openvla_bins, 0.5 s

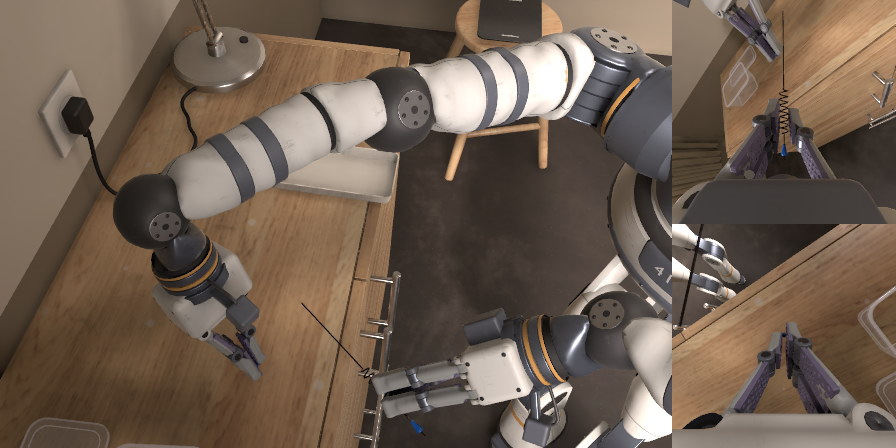R -101 150 751, 29 70 65, -67 64 -39, 4. L 65 173 693, -80 35 49, 46 -17 87, 11. Camera 756, -1 -61 -79

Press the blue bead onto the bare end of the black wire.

140 102 129 103 192 117 0 128 128 128 128 128 128 1
